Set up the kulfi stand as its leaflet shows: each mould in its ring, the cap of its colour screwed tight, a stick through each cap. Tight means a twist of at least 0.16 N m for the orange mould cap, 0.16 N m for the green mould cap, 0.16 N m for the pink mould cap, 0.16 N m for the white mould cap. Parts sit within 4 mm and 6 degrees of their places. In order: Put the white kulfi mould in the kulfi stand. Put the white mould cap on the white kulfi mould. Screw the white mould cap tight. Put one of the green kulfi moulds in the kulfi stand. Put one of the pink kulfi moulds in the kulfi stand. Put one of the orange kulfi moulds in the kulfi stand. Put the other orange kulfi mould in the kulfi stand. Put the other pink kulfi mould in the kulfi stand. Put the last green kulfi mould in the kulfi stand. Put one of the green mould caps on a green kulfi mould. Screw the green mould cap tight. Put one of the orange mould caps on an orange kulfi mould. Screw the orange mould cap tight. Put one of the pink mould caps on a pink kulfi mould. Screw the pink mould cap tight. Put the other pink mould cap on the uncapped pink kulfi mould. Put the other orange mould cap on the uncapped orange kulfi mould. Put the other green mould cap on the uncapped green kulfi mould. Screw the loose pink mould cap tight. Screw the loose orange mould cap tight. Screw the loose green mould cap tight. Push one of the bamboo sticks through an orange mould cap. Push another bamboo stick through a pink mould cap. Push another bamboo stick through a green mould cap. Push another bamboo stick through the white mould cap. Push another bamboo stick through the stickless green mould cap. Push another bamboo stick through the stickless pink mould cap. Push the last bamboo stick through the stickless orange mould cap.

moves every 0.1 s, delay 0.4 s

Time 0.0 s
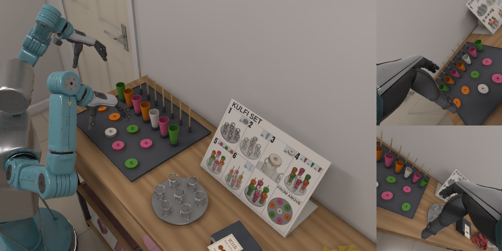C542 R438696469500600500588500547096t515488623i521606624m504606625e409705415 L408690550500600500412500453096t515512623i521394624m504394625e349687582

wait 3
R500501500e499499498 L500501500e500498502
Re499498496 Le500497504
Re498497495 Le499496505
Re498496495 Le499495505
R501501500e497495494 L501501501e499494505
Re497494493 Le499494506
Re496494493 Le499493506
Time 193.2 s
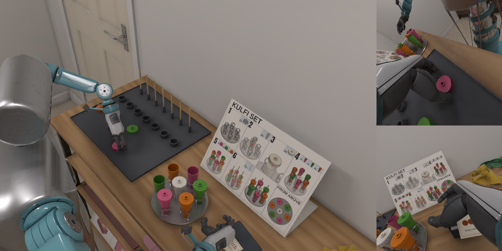C542 R523737405486544589599500516029t515516624i515577625m506544574e476694297 L430767515500600500448500586057t516489625i521417626m504417625e356690534

L500500500t500495500i500505500
Li500505500
Lt500495500i500505500m500505500
Li500505500m500505500
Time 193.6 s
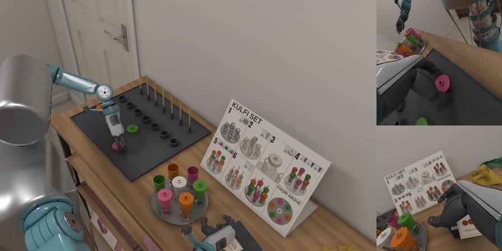C542 R523737405486544589599500516029t515516624i515577625m506544574e476694297 L430768515500600500448500586055t515488625i521418626m504418625e356690534

Lt500501500i500501500m500502500
Lt500495499i500503499
Lt501489498i500505499m500501499
Lt501484498i500508499m500503499
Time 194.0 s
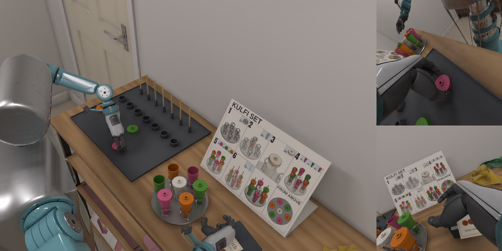C542 R523737405486544589599500516029t515516624i515577625m506544574e476694297 L430768515500600500448500586045t515484625i521424626m504424625e356690534

Lt501486498m500504499
Lt501486498i499510499m500506499
L503499498i499510498
L507497495500499500500
L515492490500498500500e509498502
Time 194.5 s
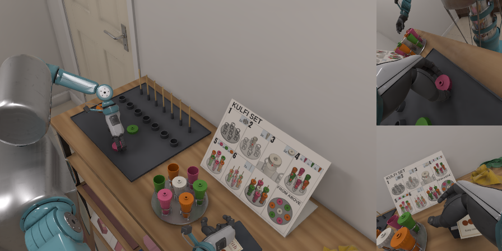C542 R523737405486544589599500516029t515516624i515577625m506544574e476694297 L430768515500600500448500586043t515482624i521425625m504424625e356690534

L524488483500497500500e516498503
L532484477500495500500e522499503
L538481473500494500500
L541479470500494500500
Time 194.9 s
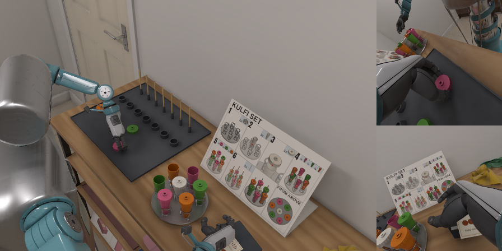C542 R523737405486544589599500516029t515516624i515577625m506544574e476694297 L431767514500600500448500585042t515482625i521425625m504425625e357690534

L542478470500494500500
L543478469500494500500
L543478470500494499500e542494496
L542478470500494499500
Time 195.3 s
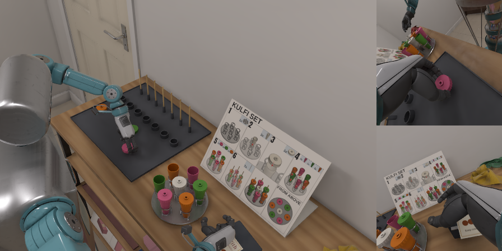C542 R523737405486544589599500516029t515516624i515577625m506544574e476694297 L444761505500600500442500582042t515482625i521425625m504425625e366690535

L542478470500494500500
L542479469500493500500
L542479470500493499500
L542478470500494499500e542488482
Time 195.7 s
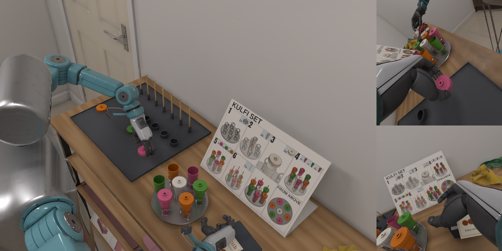C542 R523737405486544589599500516029t515516624i515577625m506544574e476694297 L462752492500600500435500576042t515482625i521425625m504425625e383689535

L542478470500494499500e541486479
L542479470500494499500t500486498
L540481471500494499500
L534488476500495500500
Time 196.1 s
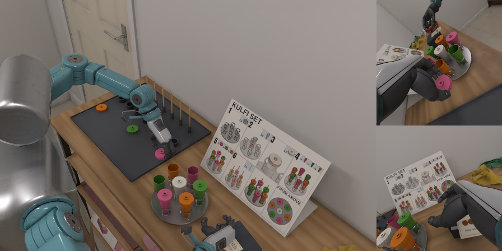C542 R523737405486544589599500516029t515516624i515577625m506544574e476694297 L480742479499600500428500570042t515482625i521425625m504425625e402686530

L527497482500496500500
L518507488500497499500
L509514494
L503516498
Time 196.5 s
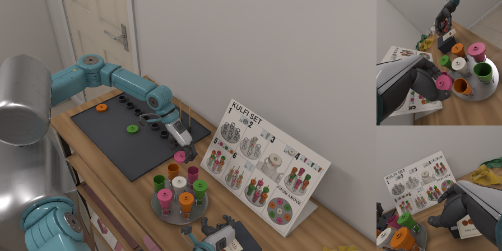C542 R523737405486544589599500516029t515516624i515577625m506544574e476694297 L498734467500600500422500563042t515482625i521425625m504425625e419681519

L500513499
L500507500
hold
hold
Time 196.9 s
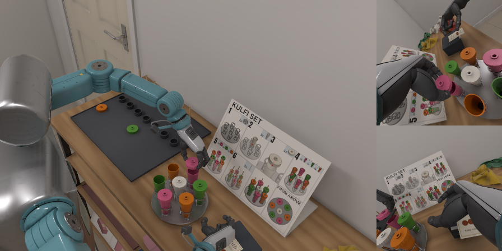C542 R523737405486544589599500516029t515516624i515577625m506544574e476694297 L507735461500600500420500560042t515483625i521426625m504425625e426682512

hold
L500502500e500497500
L500505500
L500507501
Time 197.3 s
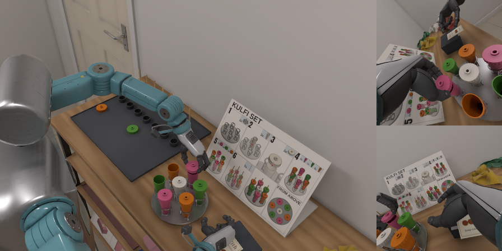C542 R523737405486544589599500516029t515516624i515577625m506544574e476694297 L507739461500600500420500560042t515483625i521426625m504425625e427684512

L500508501500500501500
L500507501
L499507500
L500505500
L500504500
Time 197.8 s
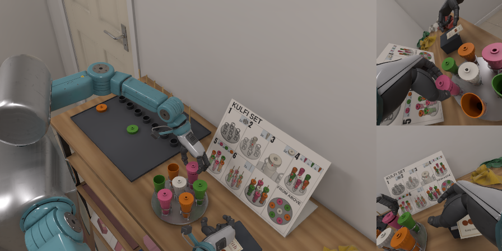C542 R523737405486544589599500516029t515516624i515577625m506544574e476694297 L507741461500600500420500560042t515483625i521426625m504425625e427684512

hold
hold
hold
Lt500493499i500504499m500502499
